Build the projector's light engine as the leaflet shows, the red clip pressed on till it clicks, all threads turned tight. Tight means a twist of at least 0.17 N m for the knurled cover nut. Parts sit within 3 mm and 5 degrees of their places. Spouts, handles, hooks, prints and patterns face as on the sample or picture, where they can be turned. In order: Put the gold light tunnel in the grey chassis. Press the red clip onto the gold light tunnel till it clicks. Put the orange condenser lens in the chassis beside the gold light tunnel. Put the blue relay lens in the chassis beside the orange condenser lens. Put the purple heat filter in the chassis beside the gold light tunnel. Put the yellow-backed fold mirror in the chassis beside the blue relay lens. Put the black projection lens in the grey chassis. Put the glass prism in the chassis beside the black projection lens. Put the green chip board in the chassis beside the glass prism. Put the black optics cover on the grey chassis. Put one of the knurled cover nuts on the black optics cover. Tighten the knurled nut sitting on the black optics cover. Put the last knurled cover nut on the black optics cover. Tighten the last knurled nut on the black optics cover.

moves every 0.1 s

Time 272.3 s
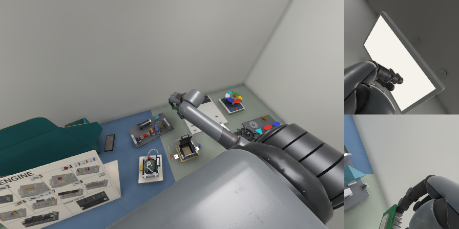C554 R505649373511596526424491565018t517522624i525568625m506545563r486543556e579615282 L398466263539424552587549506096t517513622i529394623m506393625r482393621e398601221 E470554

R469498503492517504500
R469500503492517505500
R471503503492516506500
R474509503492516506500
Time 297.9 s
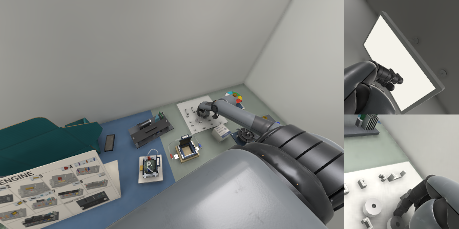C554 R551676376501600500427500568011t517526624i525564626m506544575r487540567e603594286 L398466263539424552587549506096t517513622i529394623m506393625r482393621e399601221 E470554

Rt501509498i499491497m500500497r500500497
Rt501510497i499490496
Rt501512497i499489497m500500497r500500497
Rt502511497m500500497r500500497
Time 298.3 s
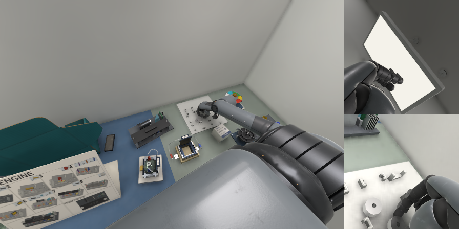C554 R551676376501600500427500568010t516528623i525563625m506544572r487540563e603594286 L398466263539424552587549506096t517513622i529394623m506393625r482393621e399601221 E470554

Rm500500497r500500497
Rm500500497r500500497
hold
Ri499489496m500500497r500500497
hold
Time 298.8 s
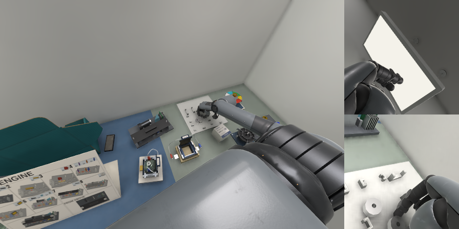C554 R551676376501600500427500568009t516528623i525563625m506544568r487540560e603594286 L398466263539424552587549506096t517513622i529394623m506393625r482393621e399601221 E470554

hold
R500491499t503510498m500500497r500501499
R500481499
R498471498501499500500
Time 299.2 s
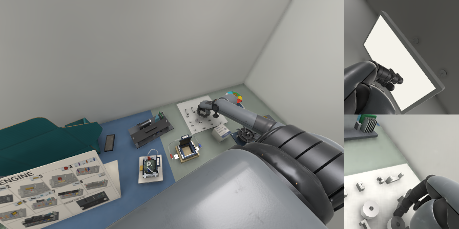C554 R551673376501600500427500568010t516527623i525563625m506544565r487541558e604593285 L398466263539424552587549506096t517513622i529394623m506393625r482393621e399601221 E470554

R493465496502498500500t502511498m500501499r500501499
R481467490506494500500
R469475484510490500500
R460484481512487500500
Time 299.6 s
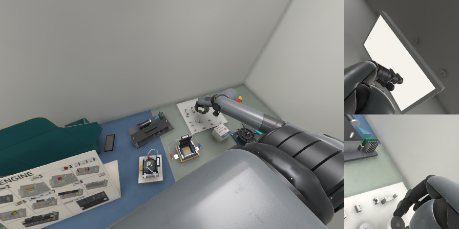C554 R543659372500600509421495561010t516527624i525563625m506545564r487542557e608589282 L398466263539424552587549506096t517513622i529394623m506393625r482393621e398601221 E470554

R456491479512486501500
R454495478510486502500
R454496478509486503500
R454495478508486503500
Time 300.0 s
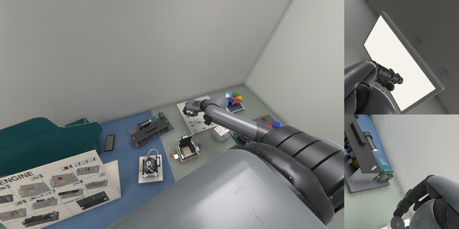C554 R524656363494597525411484542010t516527624i525563625m506545564r487542557e606593278 L398466263539424552587549506096t517513622i529394623m506393625r482393621e399601221 E470554

R454495478507486503500
R454495479505486502500e488513505
R454495479503487502500e487512510
R454495479501487501500e487509517
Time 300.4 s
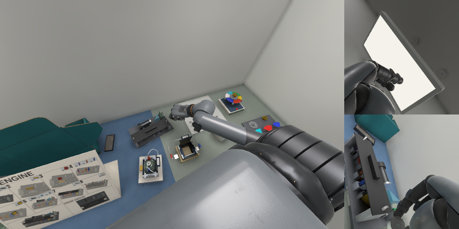C554 R503653354485594531405478521010t516527624i525563625m506545564r487542557e601599280 L398466263539424552587549506096t517513622i529394623m506393625r482393621e399601221 E470554

R454495479499486500500e485508523
R454495480498486499500
R454495480496486498500
R453494481494486496500
